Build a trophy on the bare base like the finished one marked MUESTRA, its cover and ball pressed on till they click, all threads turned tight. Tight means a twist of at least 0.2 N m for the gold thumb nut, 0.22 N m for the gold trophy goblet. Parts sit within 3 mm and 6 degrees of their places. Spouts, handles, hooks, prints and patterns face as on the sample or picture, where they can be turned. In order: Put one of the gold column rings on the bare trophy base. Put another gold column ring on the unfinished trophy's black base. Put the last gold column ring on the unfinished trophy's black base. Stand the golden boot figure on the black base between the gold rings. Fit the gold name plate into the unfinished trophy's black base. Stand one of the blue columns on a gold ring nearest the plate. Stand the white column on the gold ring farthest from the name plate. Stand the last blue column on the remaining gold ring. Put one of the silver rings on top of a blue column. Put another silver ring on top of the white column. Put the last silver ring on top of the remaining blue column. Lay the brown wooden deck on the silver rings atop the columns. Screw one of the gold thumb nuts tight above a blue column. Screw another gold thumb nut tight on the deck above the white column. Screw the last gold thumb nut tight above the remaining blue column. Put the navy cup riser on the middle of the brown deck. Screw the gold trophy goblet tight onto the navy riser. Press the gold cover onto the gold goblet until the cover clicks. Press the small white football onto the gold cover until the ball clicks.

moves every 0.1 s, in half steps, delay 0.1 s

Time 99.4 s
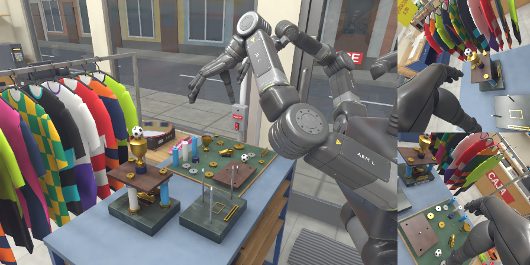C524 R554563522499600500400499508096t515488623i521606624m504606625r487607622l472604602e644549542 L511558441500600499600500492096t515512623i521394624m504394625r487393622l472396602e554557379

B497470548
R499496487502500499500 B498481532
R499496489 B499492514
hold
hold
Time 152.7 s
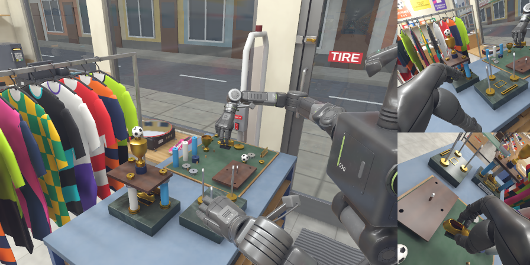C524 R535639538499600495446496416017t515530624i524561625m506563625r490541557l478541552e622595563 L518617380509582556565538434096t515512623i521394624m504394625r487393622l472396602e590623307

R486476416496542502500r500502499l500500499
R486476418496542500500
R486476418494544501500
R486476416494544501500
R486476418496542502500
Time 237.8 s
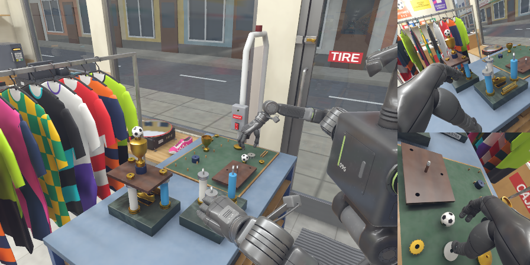C524 R569656560500600500403500478048t515515624i524578626m506578625r491540566l479539560e666617552 L518617380509582556565538434096t515512623i521394624m504394625r487393622l472396602e590623307

R520526535e513512490
R509516515e505504496
hold
hold
hold
hold
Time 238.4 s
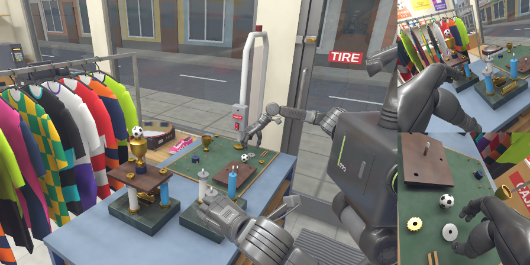C524 R572659565500600500403500477048t515515624i524578626m506578625r491540566l479539560e668619550 L518617380509582556565538434096t515512623i521394624m504394625r487393622l472396602e590623307

hold
R496498495
hold
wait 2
R500510496
R502524495
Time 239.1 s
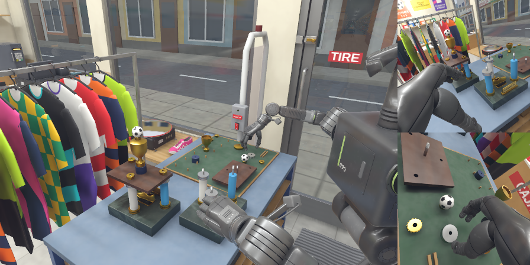C524 R571660564500600500403500477048t515515624i524578626m506578625r491540566l479539560e668619550 L518617380509582556565538434096t515512623i521394624m504394625r487393622l472396602e590623307

R502540495
R503546497
R501542497e499516494
R499532498e499516494
R497518499500500500500e499506498
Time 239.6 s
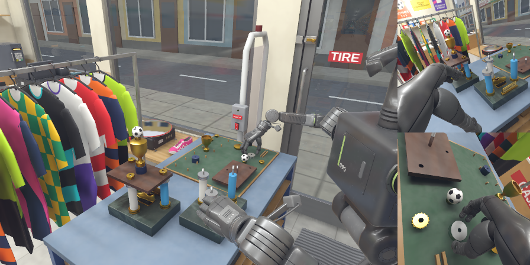C524 R572670564500600500403500477048t515515624i524578626m506578625r491540566l479539560e668622549 L518617380509582556565538434096t515512623i521394624m504394625r487393622l472396602e590623307

R499506498
hold
hold
Rt500505500i500494499m500496500
hold
Rt500505500i500495500m500496501
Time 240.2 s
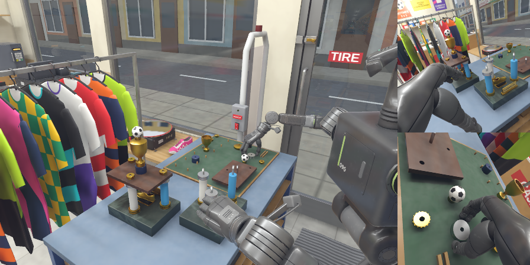C524 R572671564500600500403500477043t515518624i524575625m506576625r491540566l479539560e668621549 L518617380509582556565538434096t515512623i521394624m504394625r487393622l472396602e590623307

Rt500504500i500496500m500496500
Rt500504500i500496500m500495500
Rt500499500i499500500m500495500
Rt500501500i499500500m501500500
Rt500509498i499497499m500498499r499500499l500501499
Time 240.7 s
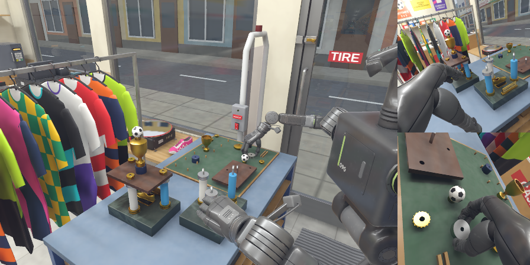C524 R572671564500600500403500477037t515519625i524571625m506570626r491540566l479539560e668621549 L518617380509582556565538434096t515512623i521394624m504394625r487393622l472396602e590623307

Rt501517497i499493499m500495498r499500497l501500497
Rt501515497r500500497l501501497
Rt501514497i500492499m500493498r500500497
R499494498t501514497r500500497l501500498
R499482498i499492498m500492498r500500497l500500498
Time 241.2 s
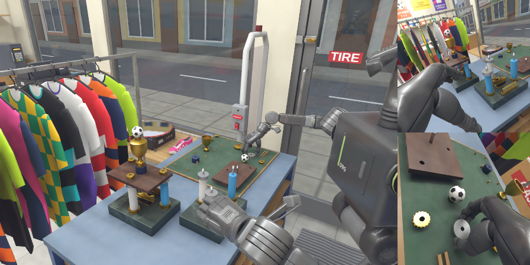C524 R572671564500600500403500477034t515522624i524571625m506571625r490540562l479540556e668621549 L518617380509582556565538434096t515512623i521394624m504394625r487393622l472396602e590623307

R498464496t501515497r500500497l500500498
R492438488r500501497l500500498e496490506
R487420473t502516496i499492498l500501498e493486510
R474424444t502517496r500501497l500501498e486484513
R464438417t502519495i499491498m500491497e477482517
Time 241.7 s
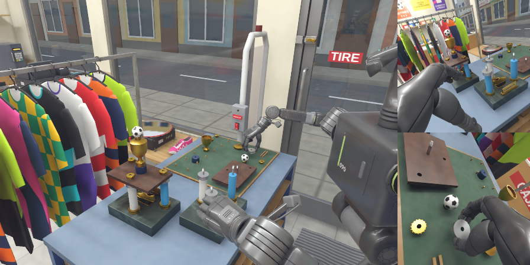C524 R570658561500600500403500477033t515522624i524570625m506570625r490541558l479540553e667618551 L518617380509582556565538434096t515512623i521394624m504394625r487393622l472396602e590623307

R456450404t502520495i499490498r500501498l500501499e468480521
R454454400500502500500l500501499e459478526
R455456397r499502499e449476528
R455456397e439470530
R456454399e431464532
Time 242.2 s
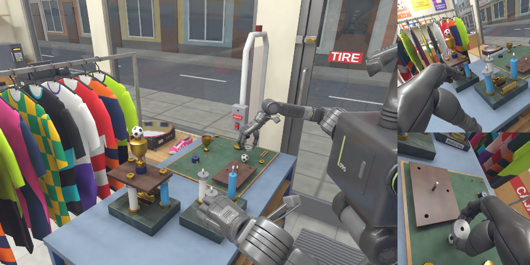C524 R560647538500600501402500478033t515523624i524570625m507570625r490543556l478542551e657613557 L518617380509582556565538434096t515512623i521394624m504394625r487393622l472396602e590623307

R456454399e418454531
R456456399500502500500
R456454399
R457454397498502501500
R458454396
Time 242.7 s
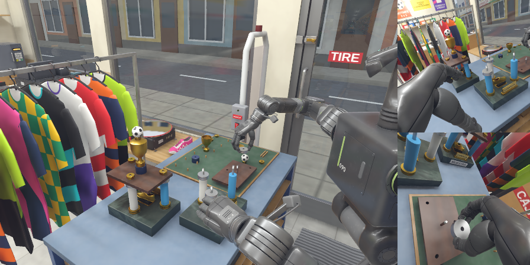C524 R550636513500600501402500479033t515523624i524570625m507570625r489543556l478542551e634598563 L518617380509582556565538434096t515512623i521394624m504394625r487393622l472396602e590623307

R461456397
R461454397500502500500e382414482
R462454399e384408468
R464454398
R467454396
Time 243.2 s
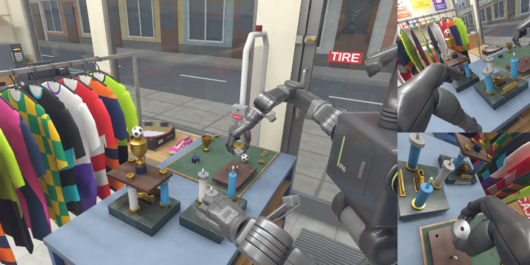C524 R540626489500600501402500480033t515523624i524570625m507570625r489543556l478542551e605578558 L517617380509582556565538434096t515512623i521394624m504394625r487393622l472396602e590623307

R470456397
R472464401498502501500
R474476411e425446433
R481498440
R491514471
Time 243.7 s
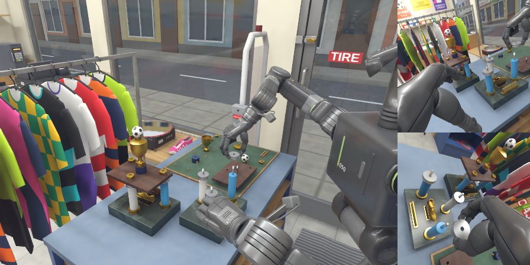C524 R532618465500600500402501481033t516523624i524570625m507570625r489543556l478542551e585563543 L517617380509582556565538434096t515512623i521394624m504394625r487393622l472396602e590623307

R499518494
hold
hold
hold
hold
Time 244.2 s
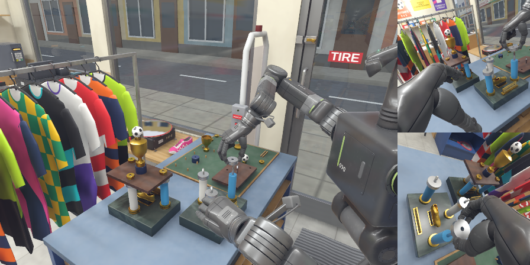C524 R532620463500600500402500481033t515523624i524570625m507570625r489543556l478542551e584564542 L517617380509582556565538434096t515512623i521394624m504394625r487393622l472396602e590623307

hold
hold
R506498504
hold
hold
R503498501t503519495m499490496
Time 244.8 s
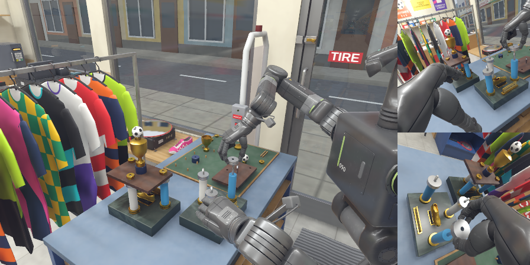C524 R532621463500600500402500481033t515523624i524570625m507570625r489543556l478542551e584564542 L517617380509582556565538434096t515512623i521394624m504394625r487393622l472396602e590623307

hold
hold
R504508500
R506516499498500501500
R506520499
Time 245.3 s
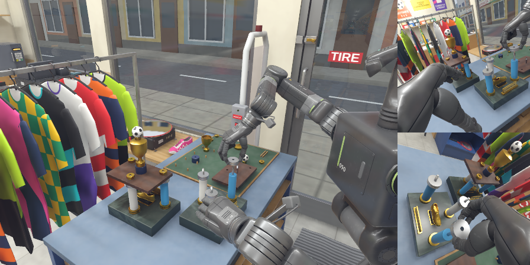C524 R533622463500600500402500481033t517522624i524570625m506570625r489543556l478542551e584565543 L517617380509582556565538434096t515512623i521394624m504394625r487393622l472396602e590623307

R504514500
R503512501
R503510501
R503506501
Rt500519495m500491497
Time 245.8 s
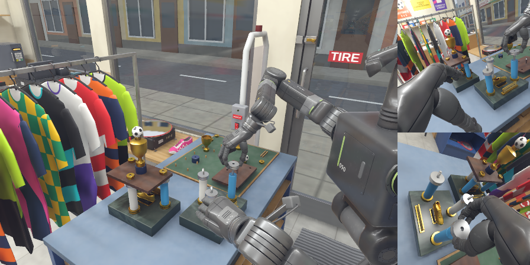C524 R533626463500600499402500481033t517522624i524570625m506570625r489543556l478542551e583567543 L517617380509582556565538434096t515512623i521394624m504394625r487393622l472396602e590623307

hold
hold
R503506501
R503516501
R503528501
